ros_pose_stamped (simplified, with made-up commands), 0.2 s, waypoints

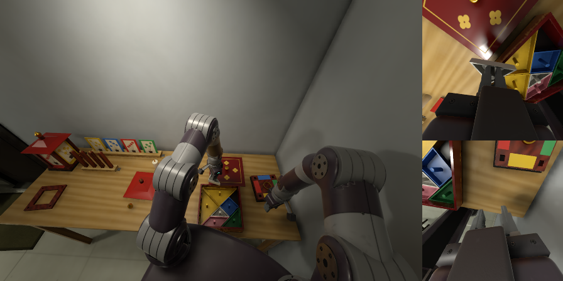R 375 -128 167, 0 1 -100, 68 -73 -1, 38. L 448 194 125, 0 1 -100, -67 -74 -1, 11. Base. Camera 18 32 894, 65 27 -71, 38 -92 0
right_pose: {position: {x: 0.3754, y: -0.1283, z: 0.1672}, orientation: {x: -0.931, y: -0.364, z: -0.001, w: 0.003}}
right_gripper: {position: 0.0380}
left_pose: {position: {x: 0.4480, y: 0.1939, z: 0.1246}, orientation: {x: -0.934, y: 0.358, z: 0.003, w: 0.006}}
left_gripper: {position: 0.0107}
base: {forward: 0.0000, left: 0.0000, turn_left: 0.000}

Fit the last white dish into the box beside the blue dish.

right_pose: {position: {x: 0.4004, y: -0.1704, z: 0.1673}, orientation: {x: -0.952, y: -0.307, z: -0.001, w: -0.001}}
left_pose: {position: {x: 0.4367, y: 0.1324, z: 0.1238}, orientation: {x: -0.885, y: 0.465, z: 0.003, w: 0.000}}
left_gripper: {position: 0.0000}
base: {forward: -0.0001, left: -0.0001, turn_left: -0.001}
